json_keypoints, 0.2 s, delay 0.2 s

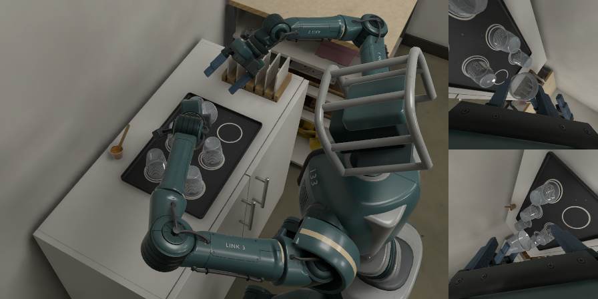R 484 -174 996, 43 66 -62, -41 -47 -78, 110. L 483 -35 985, 31 -69 -65, 39 -53 75, 51. Base. Camera 26 707 2002, 27 -54 -80, -88 -48 3
{"right": {"points": [432.5, -252.8, 1070.2, 511.2, -143.8, 1046.8, 457.6, -204.5, 945.1]}, "left": {"points": [445.5, 48.0, 1063.2, 496.8, -53.9, 1011.7, 469.1, -16.4, 958.6]}, "base": [0.0, 0.0, 0.000]}

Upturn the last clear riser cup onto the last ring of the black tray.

{"right": {"points": [397.3, -307.3, 1093.9, 474.9, -203.1, 1051.9, 438.9, -292.7, 964.8]}, "left": {"points": [425.0, -20.5, 1082.1, 471.3, -111.0, 1009.6, 456.0, -58.4, 967.2]}, "base": [-0.2, -0.1, 0.000]}
